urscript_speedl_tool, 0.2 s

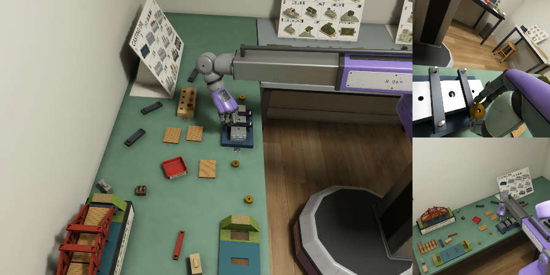R 99 896 883, 0 100 0, 65 0 -76, 22, tips 15 29 122, 23 67 123, 6 65 123, -8 31 79, -18 32 71. Base. Camera 975, 1 75 66, 100 -2 0

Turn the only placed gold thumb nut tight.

speedl(in_tool([0.000, 0.000, 0.000, 0.00, 0.00, 0.23]), a=5)
rq_move(203)
set_thumb([0.000, -0.011, -0.004])
set_index([0.000, -0.017, 0.000])
set_middle([0.000, -0.002, 0.000])
set_ring([0.000, 0.000, 0.000])
set_little([0.000, 0.000, 0.000])
set_base([0.000, 0.000, 0.00])
